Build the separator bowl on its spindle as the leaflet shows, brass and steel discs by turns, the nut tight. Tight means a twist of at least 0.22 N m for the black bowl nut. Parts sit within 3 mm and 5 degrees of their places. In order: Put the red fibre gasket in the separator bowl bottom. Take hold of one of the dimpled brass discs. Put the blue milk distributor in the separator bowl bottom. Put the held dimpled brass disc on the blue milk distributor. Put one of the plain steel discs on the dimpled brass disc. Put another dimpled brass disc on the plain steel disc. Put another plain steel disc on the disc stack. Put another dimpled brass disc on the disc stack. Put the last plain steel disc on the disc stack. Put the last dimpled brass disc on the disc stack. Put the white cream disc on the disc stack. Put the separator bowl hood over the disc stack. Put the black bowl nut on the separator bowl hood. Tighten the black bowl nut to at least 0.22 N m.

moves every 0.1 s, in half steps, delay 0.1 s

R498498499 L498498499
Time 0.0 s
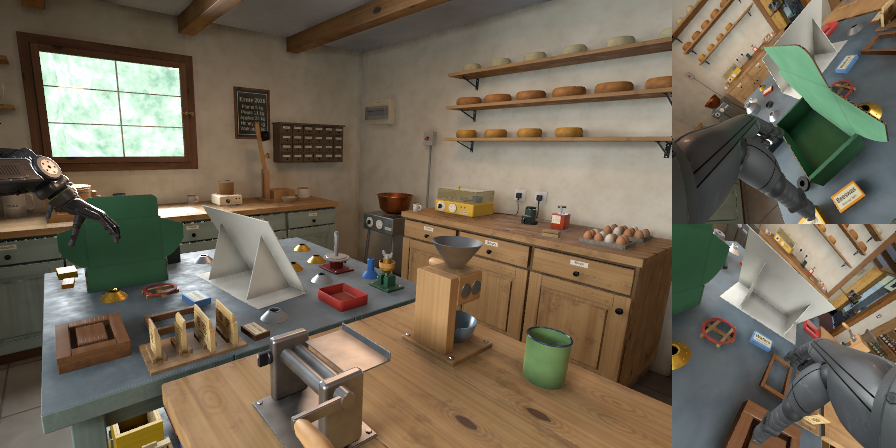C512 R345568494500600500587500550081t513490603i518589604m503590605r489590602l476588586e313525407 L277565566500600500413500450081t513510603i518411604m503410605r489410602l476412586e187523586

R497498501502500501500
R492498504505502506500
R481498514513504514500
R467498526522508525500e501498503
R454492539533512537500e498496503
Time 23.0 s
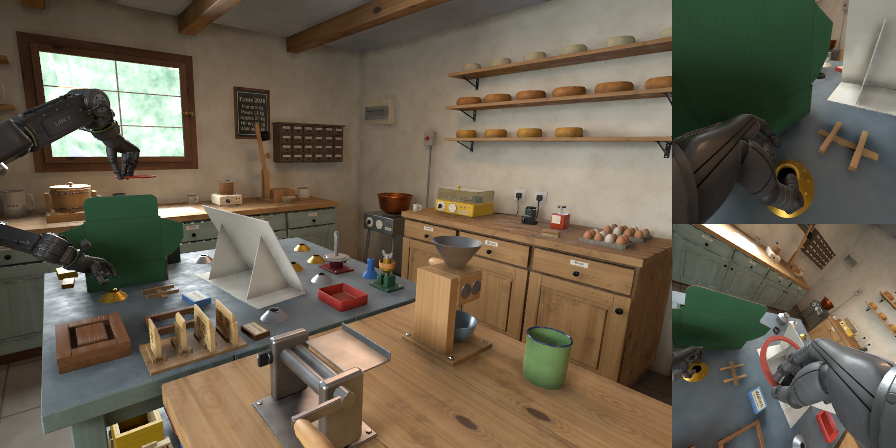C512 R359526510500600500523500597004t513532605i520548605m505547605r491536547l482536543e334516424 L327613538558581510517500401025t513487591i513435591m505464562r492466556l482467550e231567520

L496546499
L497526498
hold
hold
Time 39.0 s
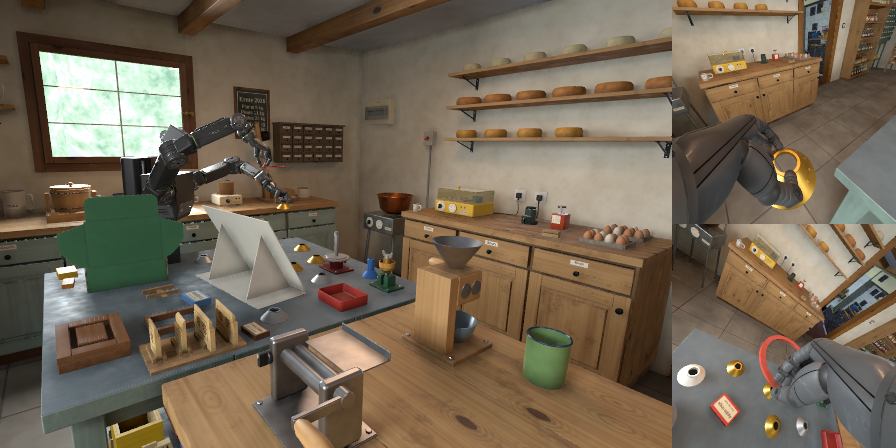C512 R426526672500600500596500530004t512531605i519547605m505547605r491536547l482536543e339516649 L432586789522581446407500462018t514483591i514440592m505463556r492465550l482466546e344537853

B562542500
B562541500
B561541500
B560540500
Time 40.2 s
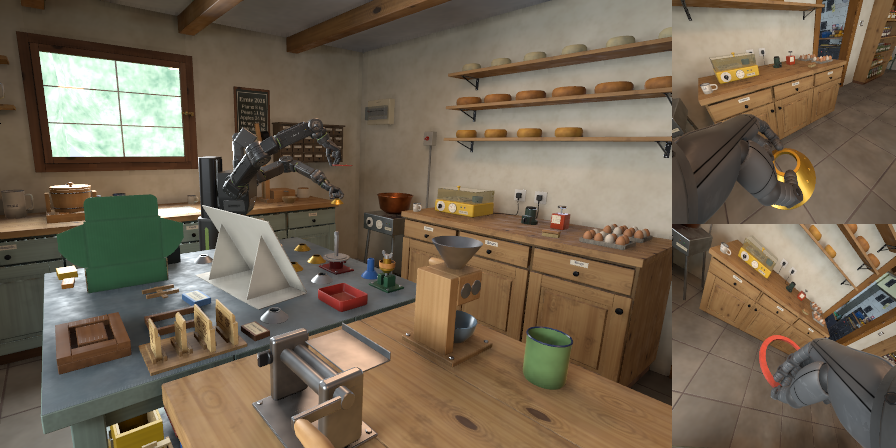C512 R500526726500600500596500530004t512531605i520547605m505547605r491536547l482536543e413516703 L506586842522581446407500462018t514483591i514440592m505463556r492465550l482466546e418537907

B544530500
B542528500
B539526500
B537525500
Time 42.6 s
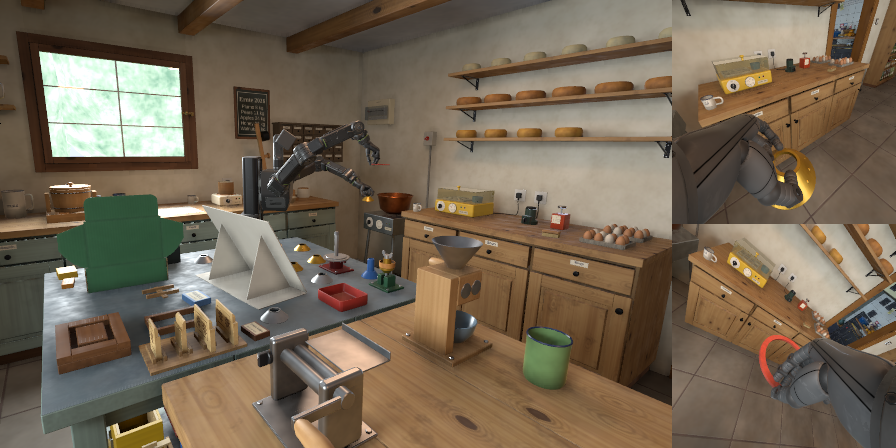C512 R548526761500600500596500530004t512531605i520547605m505547605r491536547l482536543e461516738 L554586877522581446407500462018t514483591i514440592m505463556r492465550l482466546e466537942

B508503489
B513505482
B517507476
B522508470
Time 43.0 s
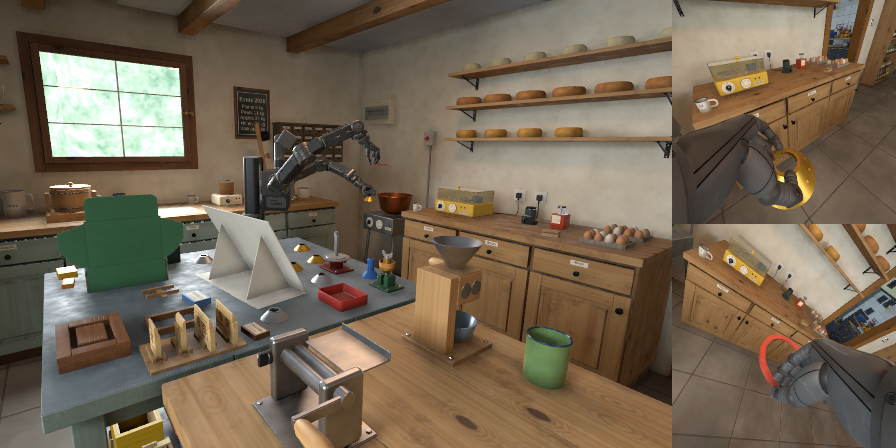C512 R548526758500600500596500527004t513531605i520547605m506548605r491536547l482536543e462516737 L558586874521581445406500465018t514483591i514440592m505463556r492465550l482466546e473537941

B527510464
B531511458
B535512452
B539514447
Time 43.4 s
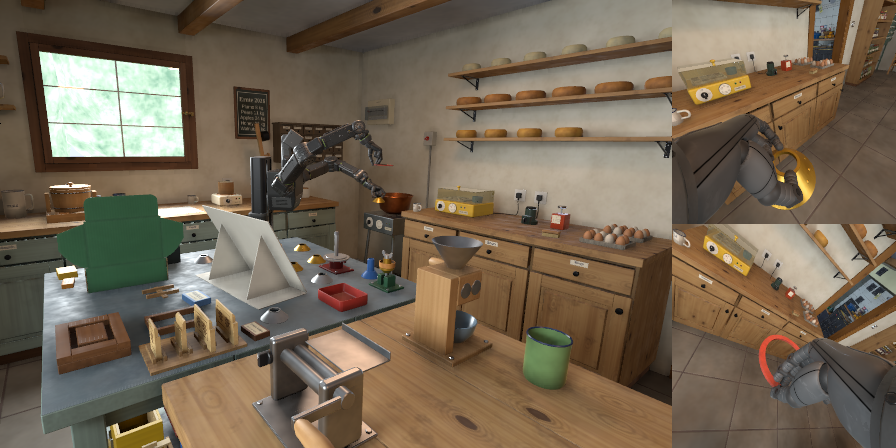C512 R550526749500600500598500518004t513531605i520547605m506548605r491536547l482536543e462516736 L570586864516581444404500473018t514483591i514440592m505463556r492465550l482466546e495537937

B543515442
B547516437
B550517433
B552517429
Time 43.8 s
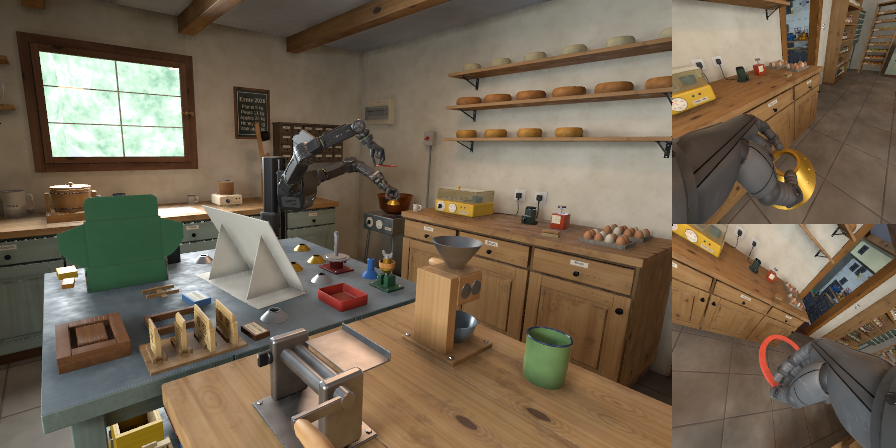C512 R551526729500600500600500499004t513531605i520547605m506548605r491536547l482536543e462516733 L593586838505581442400500492018t514483591i514440592m505463556r492465550l482466546e529537925

B555517426
B558518423
B559519420
B560520418
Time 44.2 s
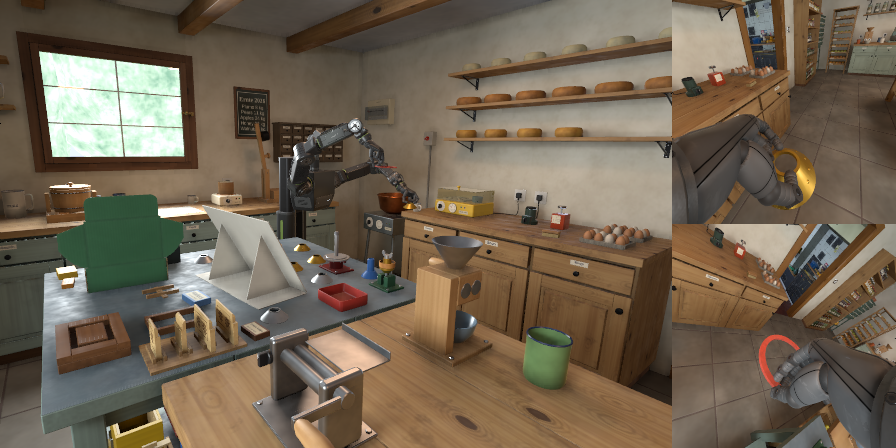C512 R548526706500600500597500477004t513531605i520547605m506548605r491536547l482536543e461516729 L612586802492581442401500515018t514483591i514440592m505463556r492465550l482466546e570537902

B562520417
B563520416
B563520415
B563520415
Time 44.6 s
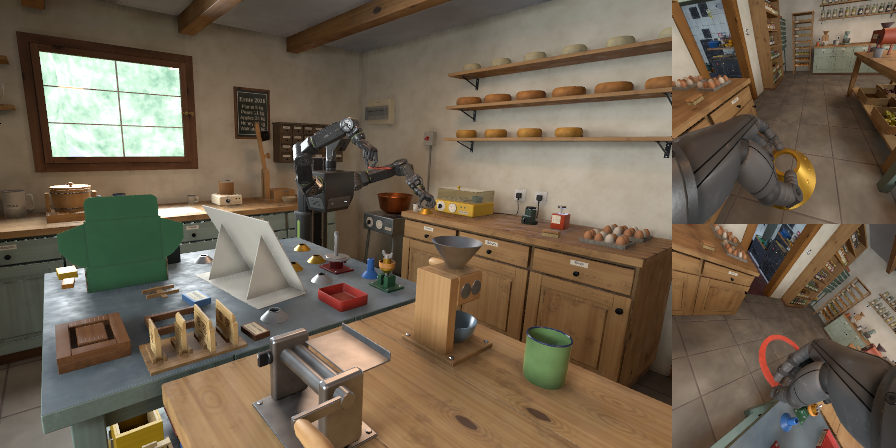C512 R538526681500600500588500453004t513531605i520547605m506548605r491536547l482536543e460516726 L624586759477581446408500539018t514483591i514440592m505463556r492465550l482466546e608537866

B563519416
B562519417
B560519419
B558519421
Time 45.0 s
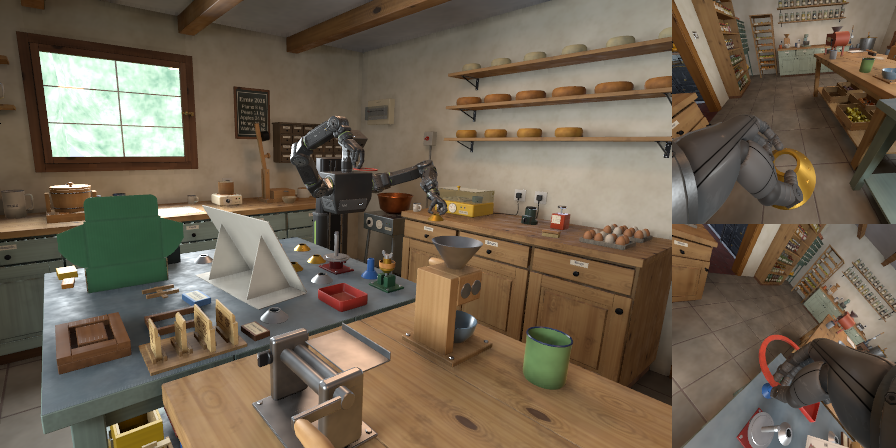C512 R521526659500600500574500432004t513531605i520547605m506548605r491536547l482536543e457516722 L625586712464581454421500561018t514483591i514440592m505463556r492465550l482466546e636537820

B556518424
B554518427
B552517430
B549516434
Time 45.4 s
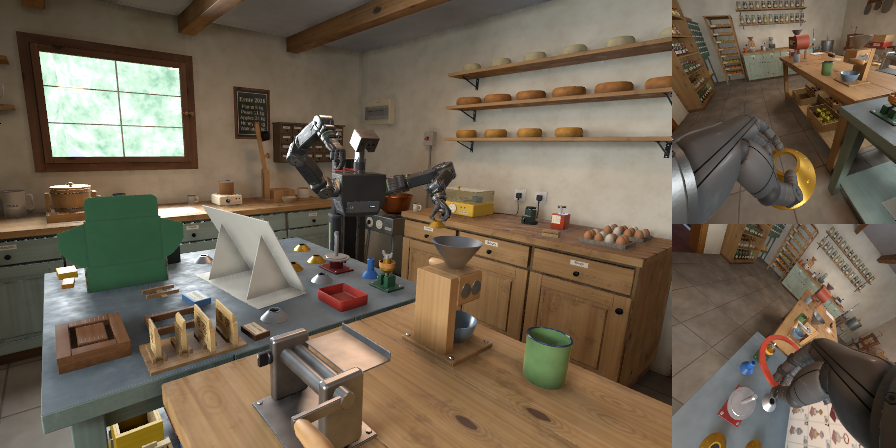C512 R502526644500600500556500417004t513531605i520547605m506548605r491536547l482536543e454516720 L615586671454581463437500578018t514483591i514440592m505463556r492465550l482466546e651537774

B545515439
B541514444
B537513449
B533512454
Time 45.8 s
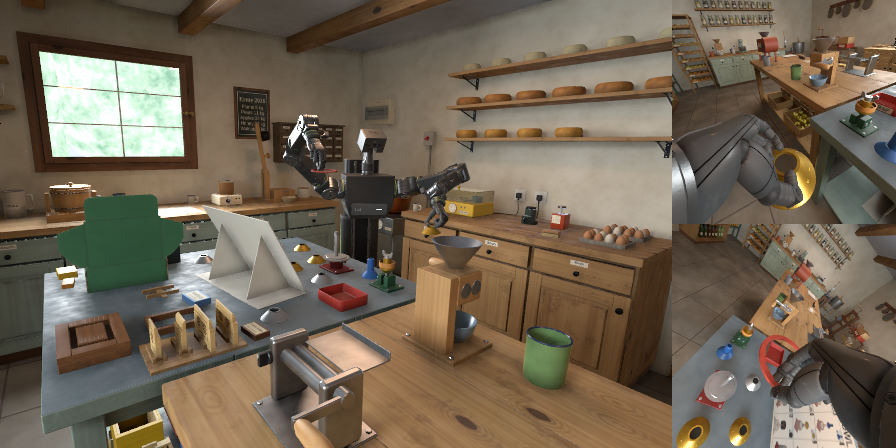C512 R484526635500600500539500408004t513531605i520547605m506548605r491536547l482536543e451516719 L600586641448581472453500588018t514483591i514440592m505463556r492465550l482466546e655537735

B529511460
B525509466
B521508473
B516506479
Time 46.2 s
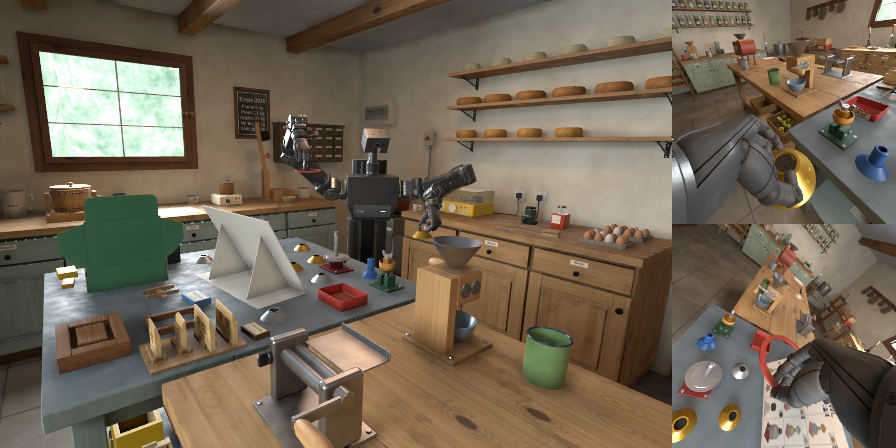C512 R471526631500600500527500404004t513531605i520547605m506548605r491536547l482536543e449516719 L587586622445581479464500593018t514483591i514440592m505463556r492465550l482466546e653537709

B510504485
B505502492
hold
hold
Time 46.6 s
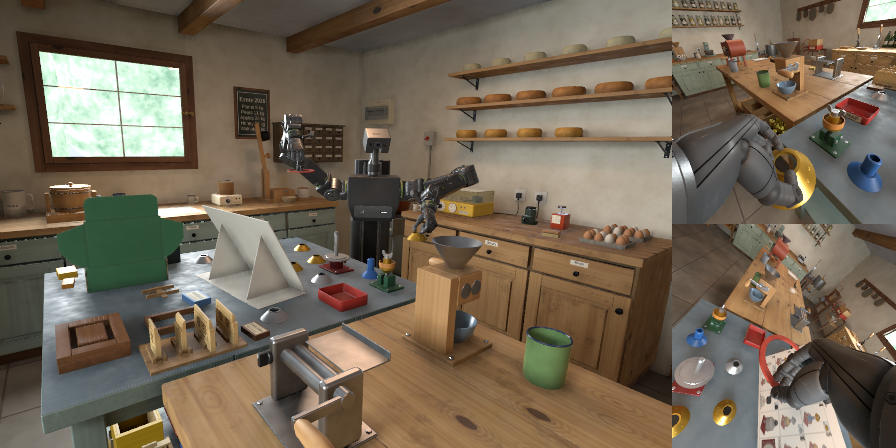C512 R466526630500600500523500403004t513531605i520547605m506548605r491536547l482536543e448516718 L581586616444581482469500595018t514483591i514440592m505463556r492465550l482466546e652537699

hold
hold
R524536504498502499500
R546572510
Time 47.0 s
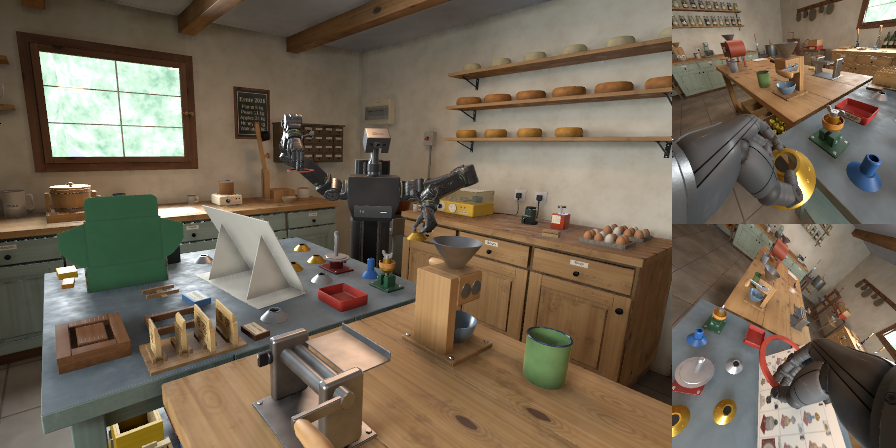C512 R466526630500600500523500403004t513531605i520547605m506548605r491536547l482536543e449516718 L581586616444581482469500595018t514483591i514440592m505463556r492465550l482466546e652537699

R564598517496502499500
R568602518496502499500e471522517
R569604516494502498500
R569606516495504497500e481528496
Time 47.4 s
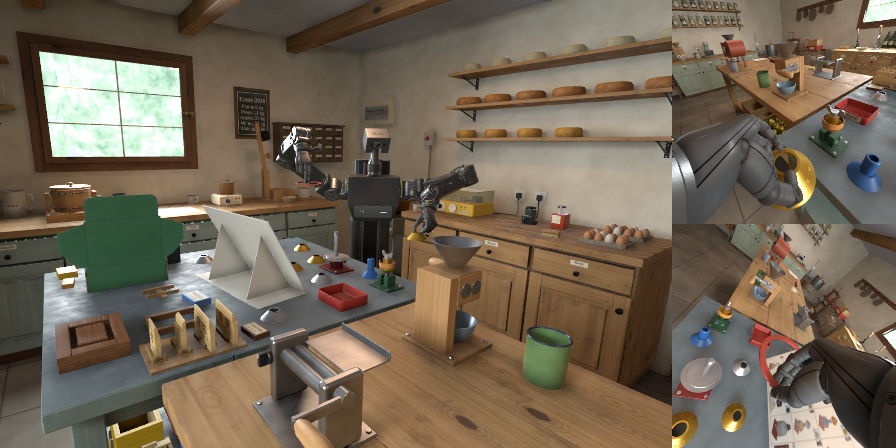C512 R475541632499600498521498402004t513531605i520547605m506548605r491536547l482536543e443520722 L581586616444581482469500595018t514483591i514440592m505463556r492465550l482466546e652537699

R569606516e486532488
R567604515497502498500e494524484
R567604515497502498500e499526477
R567602515495502497500e502530470
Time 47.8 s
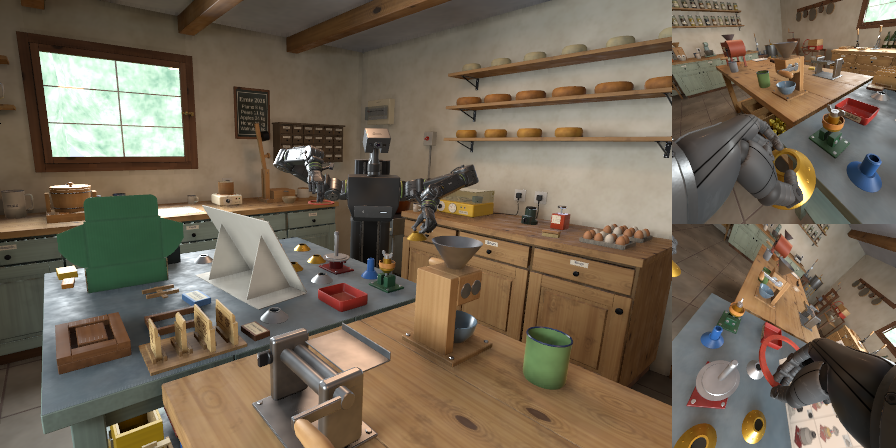C512 R487560634500600496519496402004t513531605i520547605m506548605r491536547l482536543e440524721 L581586616444581482469500595018t514483591i514440592m505463556r492465550l482466546e652537699

R569604516495504497500e508528464
R565598515
R545568512
R524534507498500499500
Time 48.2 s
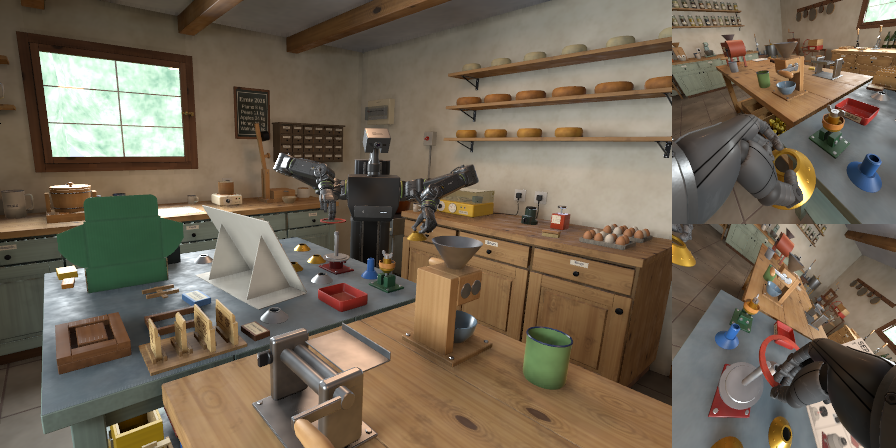C512 R499578635501600493517493402004t513531605i520547605m506548605r491536547l482536543e441528715 L581586616444581482469500595018t514483591i514440592m505463556r492465550l482466546e652537699

hold
hold
hold
R499498502
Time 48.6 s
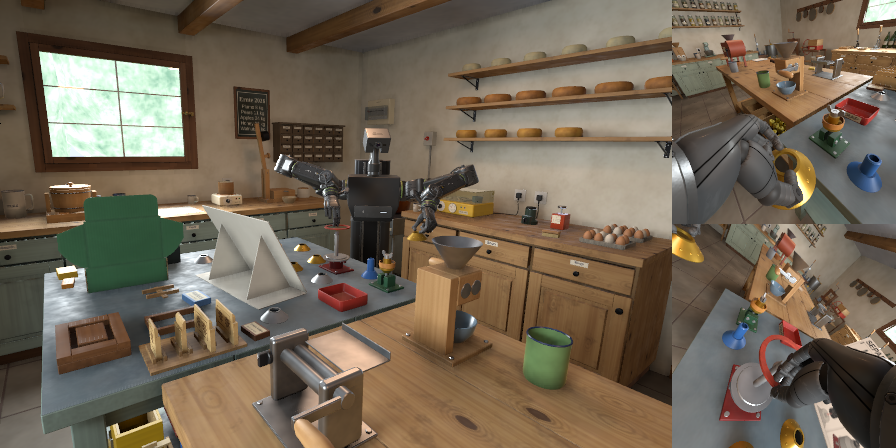C512 R502583636501600492517492402004t513531605i520547605m506548605r491536547l482536543e442529714 L581586616444581481469500595018t514483591i514440592m505463556r492465550l482466546e652537699

hold
R499498502t503516494m498492496
R497498501
hold
R499498502
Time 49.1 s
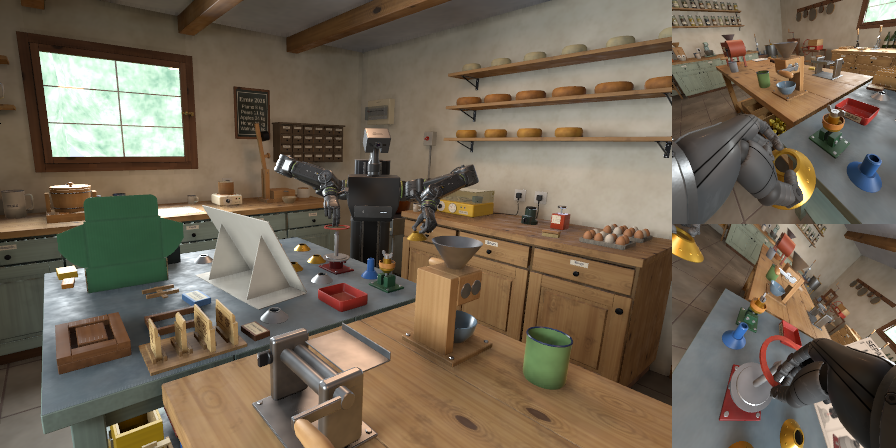C512 R502582636502600492517492402004t513531605i520548605m505547605r491536547l482536543e442529714 L581586616444581482469500595018t514483591i514440592m505463556r492465550l482466546e652537699

hold
Rt502516494m501494497
hold
R501512503
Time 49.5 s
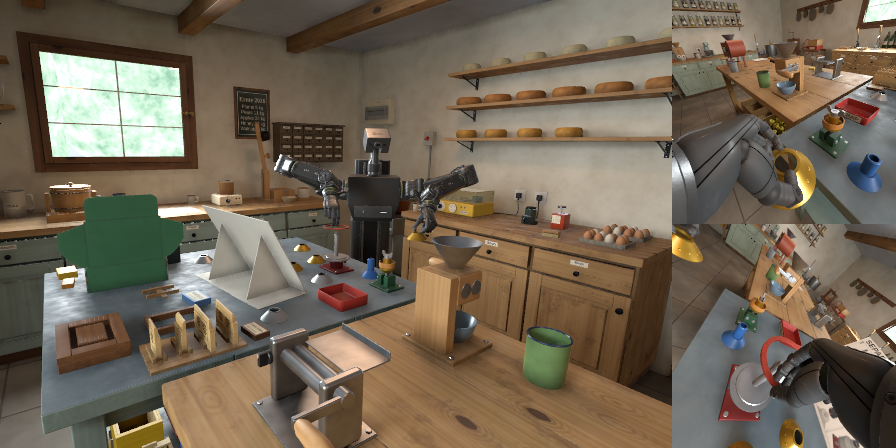C512 R502582636502600493517492402004t514531605i520548605m504547605r491536547l482536543e442529714 L581586616444581482469500595018t514483591i514440592m505463556r492465550l482466546e652537699

R503540502
R503566502e496538481
R502582501499500502500e495550475
R500586500e497548476
